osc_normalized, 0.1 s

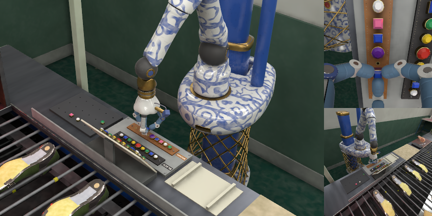R 359 -126 31, 0 1 -100, 67 -74 -1, 11, tips 0 -15 133, 12 8 133, -10 6 132. Base. Camera 1563 471 1068, -75 -34 -57, -42 91 2

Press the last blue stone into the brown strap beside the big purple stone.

[0.001, 0.002, -0.002, 0.000, 0.000, 0.000, 1.00, 0.000, 0.000, 0.000, 0.000, 0.000, 0.000, 0.000, 0.000, 0.000, 0.000, 0.000, 0.000]
